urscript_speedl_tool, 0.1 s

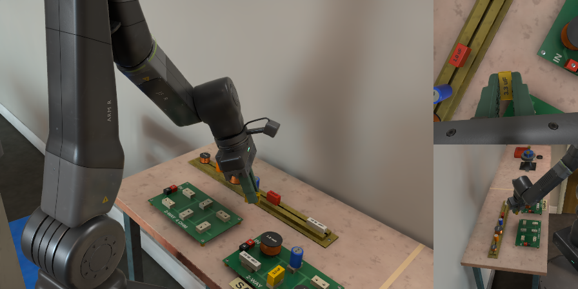R 96 494 695, 37 93 -9, -25 0 -97, 13. Camera 563, 2 47 88, 100 -4 0

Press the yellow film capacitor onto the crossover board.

speedl(in_tool([-0.091, 0.026, -0.039, 0.25, 0.02, -0.65]), a=5)
rq_move(255)
